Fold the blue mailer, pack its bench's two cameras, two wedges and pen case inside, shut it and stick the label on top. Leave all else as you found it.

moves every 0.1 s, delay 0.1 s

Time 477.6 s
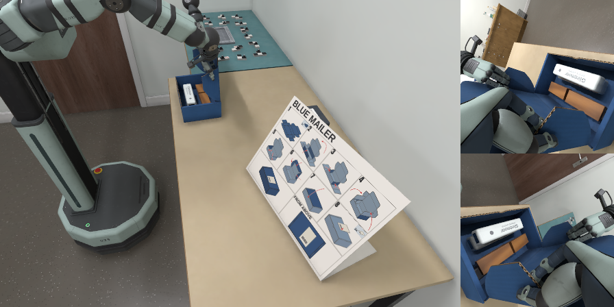C545 R487630491525596507459505591000t513518604i516528599m504529600r489540603e434545438 L475630537525597506493495600000t513482604i516472599m504471600r489454605e410540556

R481508496504499487500 L483508495504499487500
R482509496504499487500 L484509496504499487500
R483510497504500487500 L486510496503499486500t505467487m499499501
R484511498504500487500 L486511496503499486500
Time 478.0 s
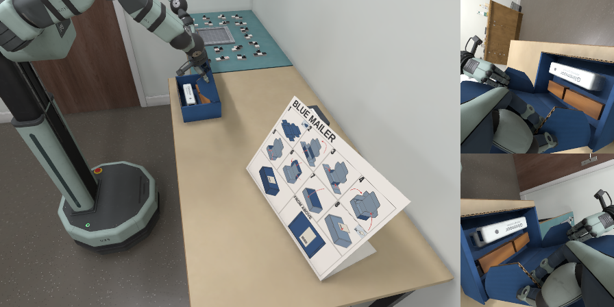C545 R481632489543590511460508591000t513518604i516527599m504529600r489539602e432537437 L469632535543590511492492599000t513482604i516472599m505471600r489455605e408533551

R484512498504499487500 L486512497504499487500i498512492m500501500r500505498
R485513497504499486500i498488490m500499499 L487513497504499487500
R486515497504499486500 L488514498503499486500
R486515496504499487500 L488515499503499486500
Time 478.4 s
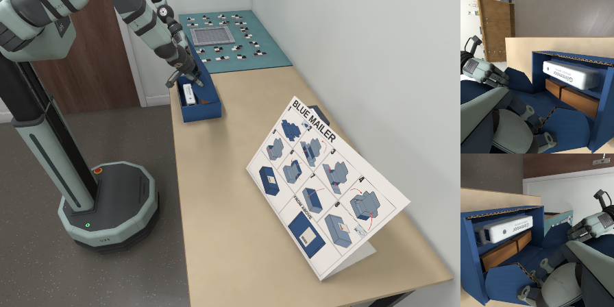C545 R476636488561578515462511592000t513518604i516528599m504529600r489539602e431535436 L463636534560578516489489599000t513482604i516472599m505471600r489455605e409532549

R485519495504500488500 L486518499502499487500
R488518494505500487500t505530489i498485489 L488518500502499486500t507468487i498513490m500501499
R490518493505500487500t505531488i497485488 L489518502502499486500
R492519493505500487500t504530489i497483487m501497498 L490518503502499486500t507466486i498515488
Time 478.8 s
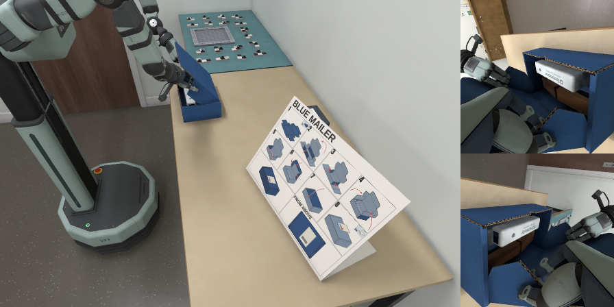C545 R471641487575563520465513593000t513520604i516530600m504530600r489539602e434542433 L459642533575563519486487598000t512481604i516471600m505471601r489458604e411541552

R493519493505500486500t504529489i497482485r500499500 L491518504502498486500
R494517493504501487500 L492517505502498487500t507468487i497517487m500503498r500503499
R497512493502501492500 L495511506502498492500
Rt505528489i497480484m501496496 L497505506t508470488i497519485m501504497
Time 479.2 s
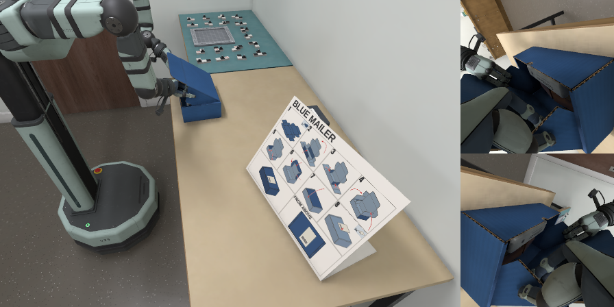C545 R468648485586546523468512594000t513521604i516531601m504530601r489539603e437558429 L456648533586546521483488598000t511479604i516469601m504469601r489457604e414557558

hold
hold
R501503494500501500500t502514496i498489492m500497498 Li497520484r501505498
R501503493501502501500t499500500i500499500m500500501r500499500
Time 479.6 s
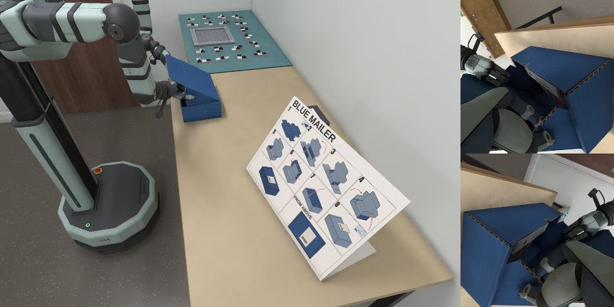C545 R468648485587544523469512594000t513521604i517531601m504531601r489539603e437560429 L455648533587544522482487597000t512479604i517469601m504469601r489457604e414560558

R501502492501502501500t500499500i500501500r500501500
R501502492501502501500m500500499 Li497521483
Rt500498500i499498499m500499498r500502500
R502502494500502501500t500498500m501499498r500502500
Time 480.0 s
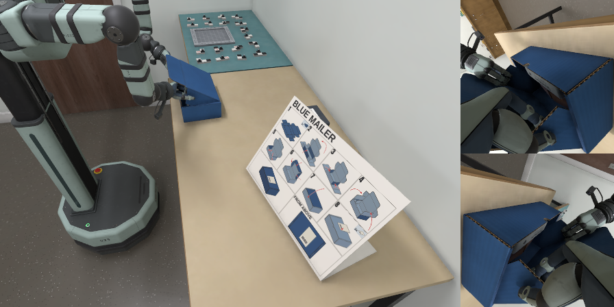C545 R468648484587545523470509595004t512521604i517537604m503536603r489540603e437561428 L455648533587544522482487597000t512479604i516469601m504469601r489457604e414560558

R502501494501502501500t500495500i500502500m501502499r500506500
R500499494501502501500t500494500i500511499m500511500r500510500
R490492492499502502500t500493500i501520499m500519500r500516499 Li496521482
R479484490498501504500t500495501i500522497m501521499r500514500
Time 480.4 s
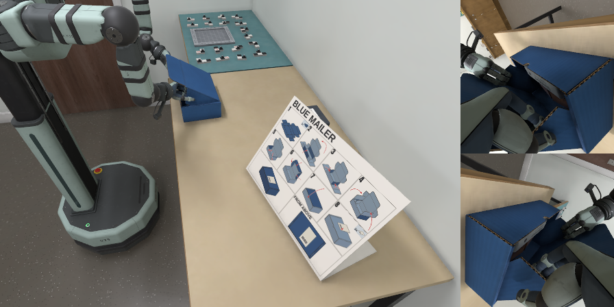C545 R467648482586546521472507596017t512516604i517546605m503545604r489547603e437561427 L455648533587544523481487597000t512479604i516470600m504470601r489458604e414560558

R477481489499501507500t500498501i500520497m502519499r500510499
R482483486500502509500t500501501i500507501m500507501r501510499 Lt508468487m500502499
R492489481501503512500t501503500i500498503m499499502
R501494477501504515500t500503500i500494503r501506499
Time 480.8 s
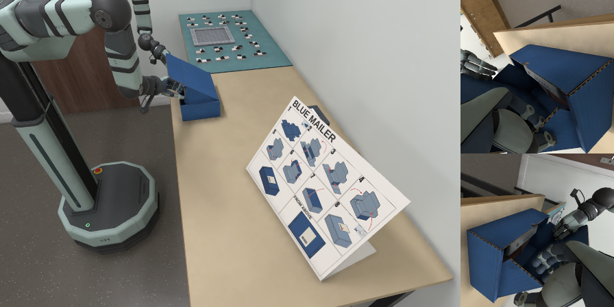C545 R459641476581556519474505596040t512513605i518566603m504564604r490562602e435550423 L455648534587544523481487597000t513480604i516471600m505470601r490459603e413560558

R505496474501505516500t500503500i500495501r500502500 Lt507468487i497520482m500502498
R507497474501505516500t500503500r500499500 L498502501
R506497474501505517500t500503500r499496501e492484488
R505496476501506517500t500499500i500503500m500503500r499499501e492486488
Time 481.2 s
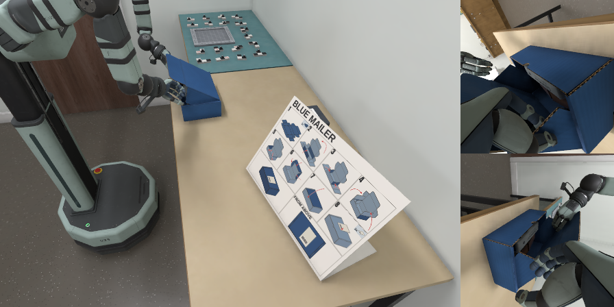C545 R461640465566573516480498598031t513517605i518560605m503560605r490565601e432541418 L455649534587544523481487597000t513480604i516471600m504470600r490460603e413560558

R503493487503508515500t500495500i500507500m500507500r499503501
R502489498505511513500t500491500i500510500m500510500r500508500 Li496521481
R502487504506512512500t500489500i500511500m500511500r500510500
R501486505506512511500t500488500i500511500m500511500r500511500
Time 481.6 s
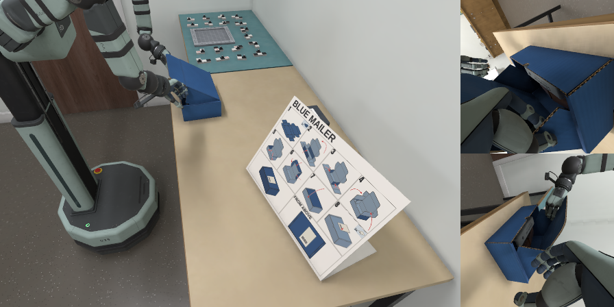C545 R462637460550586513495488599044t512511605i518568605m503568605r489568602e428535414 L455649534587544523480487597000t513480604i516471600m504470600r490460603e413560559

R501486505506512511500t500488500i500511500m500511500r500511500
R501487505506513512500t500489500i500511500m500511500r500511500
R501487505507513512500i500507500r500507500
R501487504507512511500
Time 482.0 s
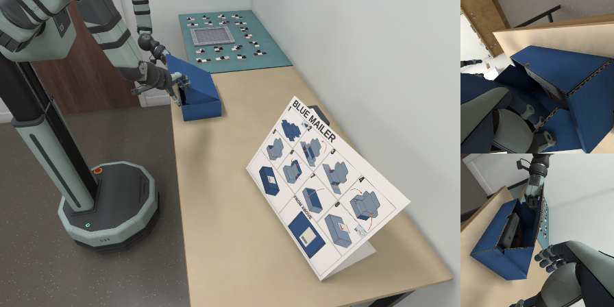C545 R463631463535593514519478596075t512496605i518583605m503583606r489583602e425529413 L455649534587544523480487597000t513480604i516471600m504470600r490460603e413560558

R501487504506512511500
R501487505506512512500
R501487506506512512500
R501488508506513511500
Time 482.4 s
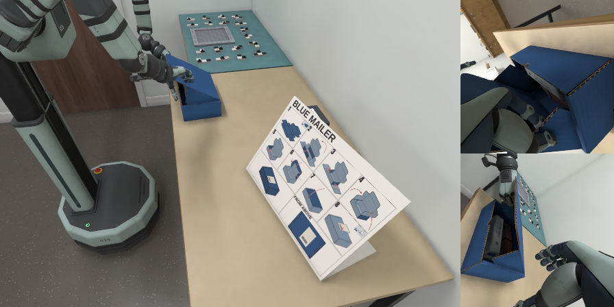C545 R463627464522596518537475589076t512495605i518584605m503584605r489584602e423526412 L455649534587544523480487597000t513480604i516471600m504470600r490460603e413560559

R500488513504514509500
R500488518501515506500
R499487526498516504500
R499487533497518504500
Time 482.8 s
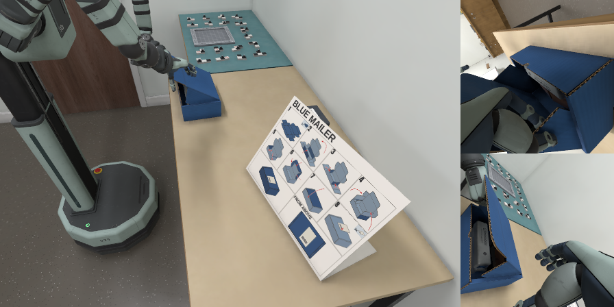C545 R463622470514597519559477578076t512495605i518584605m503584605r489584602e421521416 L455649534587544523480487597000t513480604i516471600m504470600r490460603e413560559

R499488535496518504500
R499489535496518503500
R500492535497518502500 Lm500501499
R501496536497518502500
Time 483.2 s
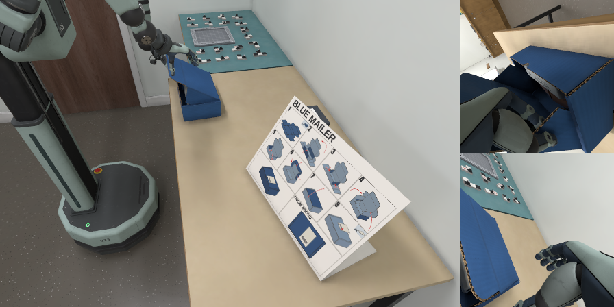C545 R463617486512599510578484560076t512495605i518584605m503584605r489584602e416512437 L455649534587544523481487597000t513480604i516471600m504470600r490460603e414560558

R503503538497519503500
R503511539498518503500e499518544
R497519534499514503500e510524527
R492521526499509503500e514525516 Lt506474492i497516487m500501500
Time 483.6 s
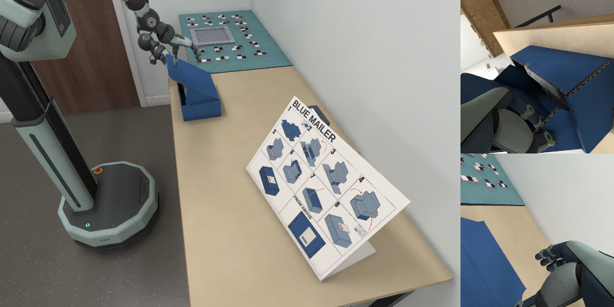C545 R464620502509600504592490539076t512495605i518584605m503584605r489584602e412514459 L455649534587544523481487597000t513480604i516471600m504470600r490460603e414560558

R493513514e509516509 L499501500499500500500t502491498i499506496r500501500
R497504503500501500500e504506503 L499501501498500500500t500501500i500499500m500499500r500499500
Re502502500 L499500502
L500500502498500501500t501500500i500499501m500498500r500498500
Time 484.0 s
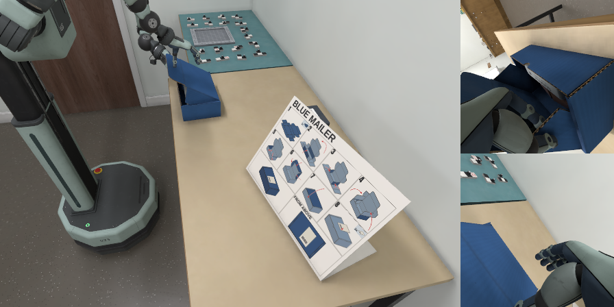C545 R461625507507600503594493533076t512495605i518584605m503584605r489584602e415521464 L455649535587544523481488597001t512483604i517470600m504469600r490459603e413560559

L500500502498500500500m500498500
L500499502498500500500t501502499i500498500m500497500r500496500
L500499501498500500500t500504500i501490501m500491502r500493500
L498497500498500500500t500505500i501479502m500481504r500483501
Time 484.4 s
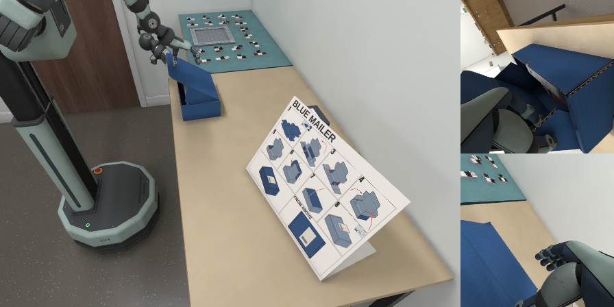C545 R462625507507600503594493533076t512495605i518584605m503584605r489584602e415521464 L456649535587545522480491598003t513483604i516467601m504467600r490456603e413560560

L486490497498500502500t500505501i501472503m500478504r500488500
L476483496499500505500t500502500i500480502m499485502r500493499e495482509
R498499499 L474481498498500507500t500499500i500491501m499489501r500495498e491477516
L477483503496499508500t500497500i500498501r500496499
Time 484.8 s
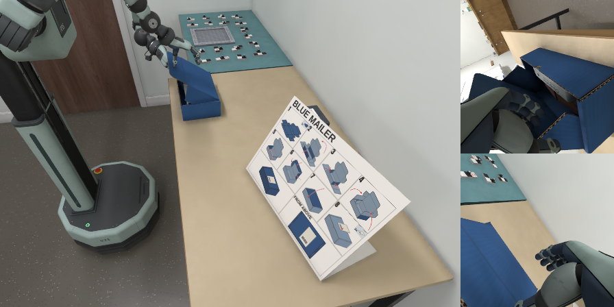C545 R462625507507600503594493534076t512495605i518584605m503584605r489584602e415521464 L449644535584550521481492598032t513488604i517441604m504445604r490444603e412556562

L484489513494497510500t500497500m500496501
L490495521492496513500t500497501
L493497524492496514500t500497500
L494497525492495514500t500497500
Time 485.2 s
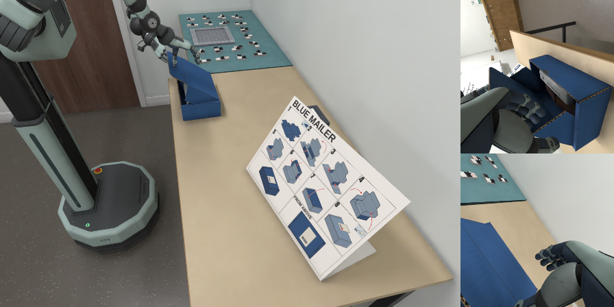C545 R462624508507600503594493533076t513496605i518584605m503584605r489584602e415521464 L443641541574565518477498597031t513484605i518440605m504440605r490440602e408546567

Rt500498499 L494496526491495514500t500497500
L494496524492495513500
L496498514495497509500
L498499504
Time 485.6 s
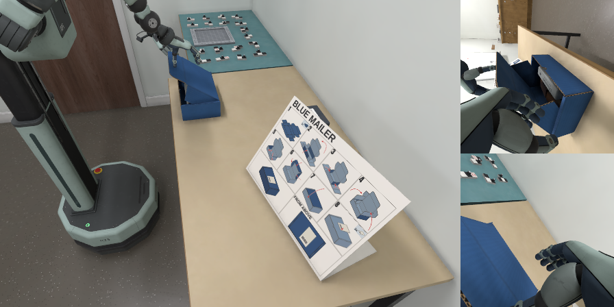C545 R461625508507600502594493533075t513496604i518584605m503584605r489584602e415521464 L440640552558580514470505595028t513481605i518440605m504440605r490440602e404538570

Rt500498499
hold
Rt499497500
hold
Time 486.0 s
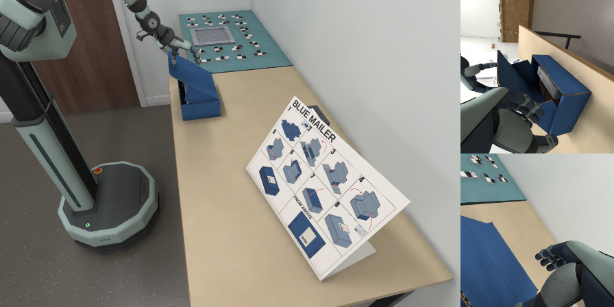C545 R461625507507600503594493533076t513495604i518584605m503584605r489584602e415521464 L440640552557581514470505595028t513481605i518440605m504440605r490440602e404537570

L499499498
L499499497
hold
Rt500499499
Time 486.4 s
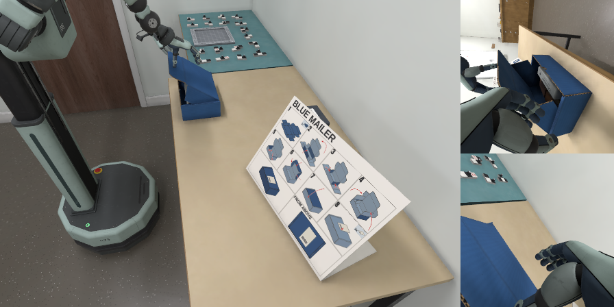C545 R462625508507600503594493533077t512494605i518584605m503584605r489584602e415521464 L440640552557581514470505595028t513481605i518440605m504440605r490440602e404537570

hold
hold
R496504503500501500500e506508500 L509499507495498506500t500496500i500503500m500504500r500503500
R493509507t501500500e510513501 L518498515491497511500t500495500i500504500m500505500r500505500
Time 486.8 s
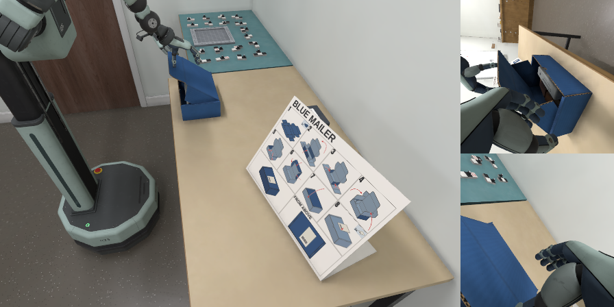C545 R461625508507600502594493533078t512494604i518584605m503584605r489584602e415521464 L440640552556582513469506595028t513481605i518440605m504440605r490440602e404537570

R492511509500501501500t501500500e511515501 L522498518490496513500t500495500i500504500m500505500
R492510510499502501500e510516502 L522498519489496514500t500495500i500504500m500505500r500505500
R491510509499502501500e507515505 L522498518489496514500t500496500i500504500m500505500r500505500
R491510509500501501500t502500501e506514506 L521497518489495514500t500495500i500504500m500505500r500505500
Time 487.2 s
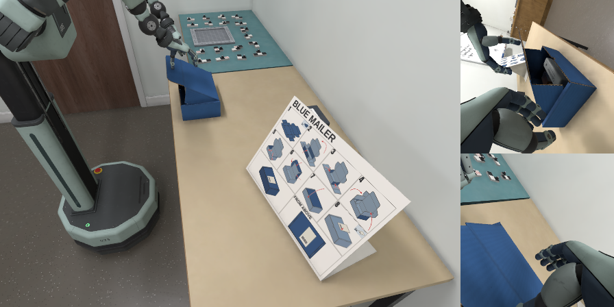C545 R458629512505600501595495531077t512494604i518584605m503584605r489584602e419526464 L450640560537593501462514592016t513475605i518445605m504447605r490446602e403538572

R491510508500501501500e507516505 L520497516489495514500t500495500i500504500m500505500r500505500
R491511508t502501501e505516506 L520498515489496513500t500495500i500504500m500505500r500505500
R491511508500501500500t502501500e505517506 L523500513490496511500t500495500i500505500m500506500r500505500
R492511508e506518505 L527501512491495509500t499495500i500505500m500506500r500505500
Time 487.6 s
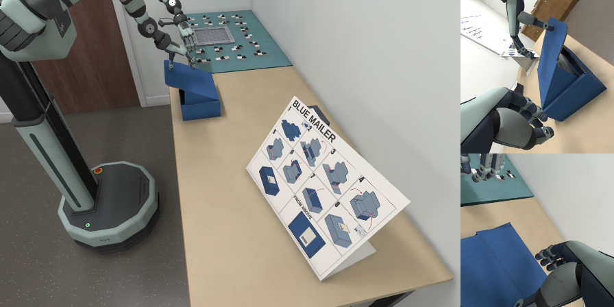C545 R455634516503600501595496530077t512495605i518584605m503584605r489584602e421532466 L459640567518598487453520586005t513469605i518450605m504453606r490452602e402547579

R493511508e505517505 L535503507493493504500t499495500i500505500r500505500
R493511508e505518505 L542505502494491498500t500496500i500505500r500504500
R493511508e506519503 L543506491495491496500t500496498i500503499m500502499
R493512507e506520502 L539507481496492496500t502484494i499508497m500505498
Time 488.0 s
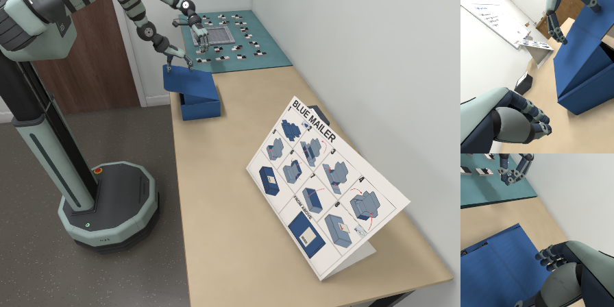C545 R452639520503600501596497529076t513495604i518584605m503584605r489584602e423539468 L475642569515596478444527578000t512465605i518455606m504458606r490457602e401567583

R493512506e505521503 L531507467498495497500t502482493i499509496m500505497
R493512506e502519506 L522506457t501490496i500505498m500503498
R493513507501499499500e502519505 L518504452t501497499i500503499m500501499
R493513507e503521503 L515505452t501498499i500502499
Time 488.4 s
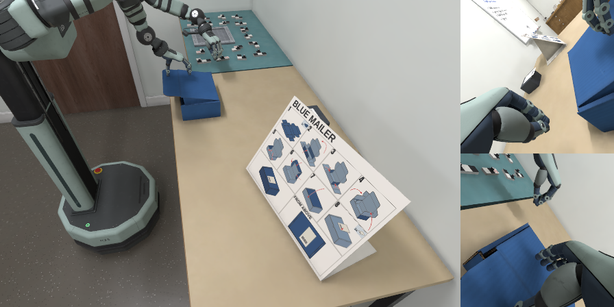C545 R450645523504600501596496529076t513495604i518584605m503584605r489584602e425547470 L488645555519595476440531574000t512462604i518455605m503459605r490458602e405580574

R494513507501500499500e503523502 L515505452
R495513506501500498500e503524501 L514506456
R495515503502500494500e503528502 L507510472
R495516499503500489500e500529502 L499515490t500497499
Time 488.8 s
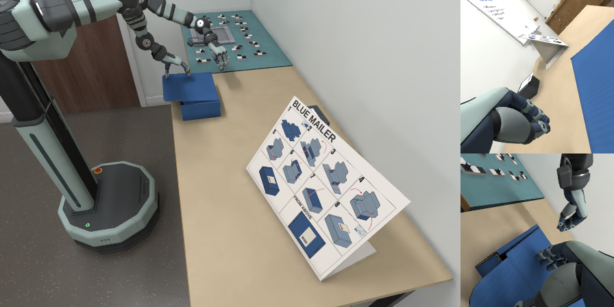C545 R448650526506600502595494529077t513495604i518584605m503584605r489584602e426557471 L495649536519595476440531574000t512463604i518455605m503458605r490458602e409584562

R495513499504500487500e497527503 L496518498
R496509499504500487500e498526502 L495518499
R497507499504500487500e498528500 L494517498
R499507499505500487500e497527500 L493515498
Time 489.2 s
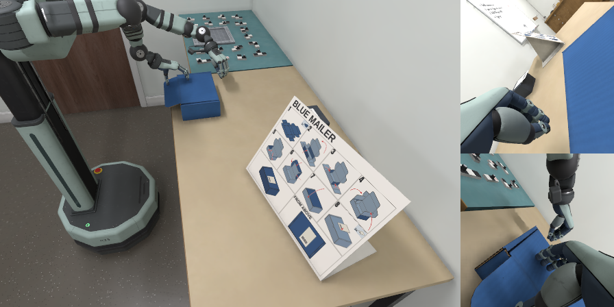C545 R447655526524597507592475529077t512494604i518583605m503584605r489584602e426568472 L495657535519595476440531574000t512463604i518455605m503458605r490458602e407594557

R500506499505500487500e496526499 L490509496501500499500e499496510
R500506499504500488500e496526498 L485504495e502479523
R501505500504500487500t503501500e495525498 L486501499e503478520
R502503500505500485500e495526497 L491500500499500501500
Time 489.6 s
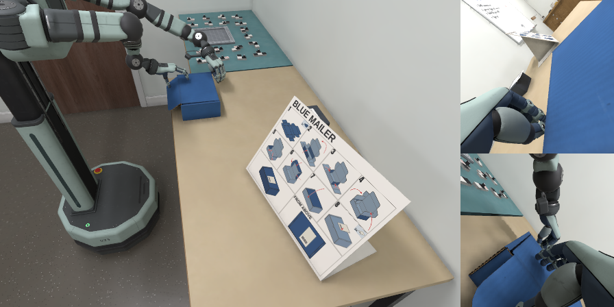C545 R448657526541591512586458527077t511495604i518583605m503584605r489584602e425579471 L491661534520595477440531574000t512463604i518455605m503458605r490458602e407591560

R504501499505500484500
R506500499506500484500t505502501e495517498 Lt501497499
R505499500505500488500t505504502e497510499
R505500499502501493500e498503501
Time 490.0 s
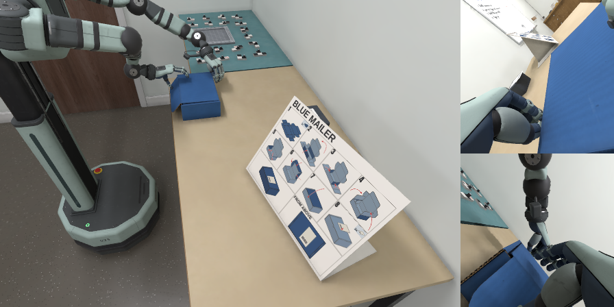C545 R449656526558579518575439524081t511490603i518583605m503584605r489584602e423589469 L490661534520595476440531574000t511463604i518455605m503458605r490458602e408589563

Rt505508503e498500503
Rt505510503
Rt505512503
Rt505513503
Rt506513503 Li500503499
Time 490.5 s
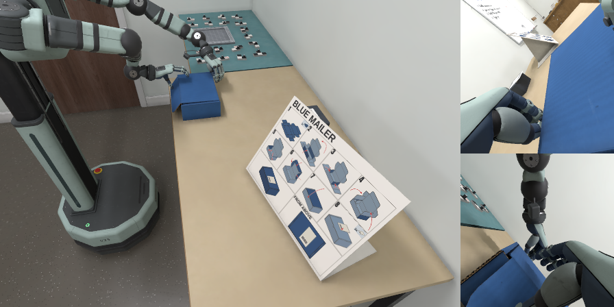C545 R450656526560578518574437524081t512490603i518583605m503584605r489584602e422590469 L490661534519595476440531574000t511462604i518455605m503458605r490458602e408589563

R503501499t505514503
Rt505514502 Lt502498499
Rt505514502 Lm500501500
Rt505514502
